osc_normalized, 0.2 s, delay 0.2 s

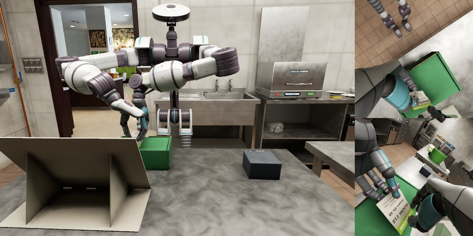R 648 -124 149, 4 -2 -100, -3 100 -2, 20, tips 21 38 153, 30 79 155, 6 79 155. L 559 -118 148, 88 2 -48, 48 0 88, 10, tips 21 -43 153, 29 -70 155, 6 -77 153. Base. Camera 1434 117 453, -96 -6 -27, -6 100 -1

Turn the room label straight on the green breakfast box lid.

[0.000, 0.000, 0.000, 0.000, 0.000, 0.000, 0.66, 0.000, 0.000, 0.000, 0.000, 0.000, 0.000, 0.000, 0.000, 0.000, 0.000, 0.000, 0.000, 0.000, 0.000, 0.000, 0.86, 0.000, 0.000, 0.000, 0.000, 0.000, 0.000, 0.000, 0.000, 0.000, 0.000, 0.000, 0.000]
